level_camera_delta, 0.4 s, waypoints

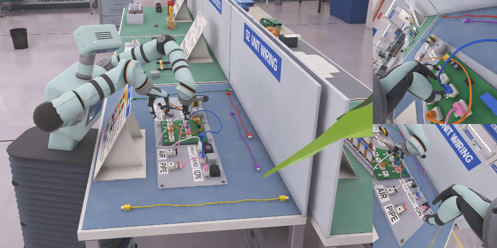R -100 606 1410, 4 100 1, 90 -4 43, 19, tips 13 17 105, 13 61 105, 5 36 62. L -11 780 1756, -2 100 -2, 13 -1 -99, 21, tips 13 -16 104, 13 -63 105, 6 -37 61. Base. Camera 1660, -1 42 91, 100 2 0

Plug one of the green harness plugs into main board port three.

R500500501500500500499t500500500i500500500m500500499 L528420561481478522499t501500500i500500500m499500502 B500500500
